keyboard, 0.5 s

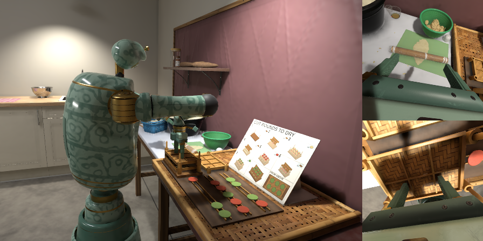R 0 440 1202, 0 100 -2, 36 -2 -93, 72. L -61 360 1586, 70 64 31, 40 1 -92, 110. Base. Camera 563, 1 21 98, 100 -3 0

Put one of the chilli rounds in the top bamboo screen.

R> d30 r59 s47 e17
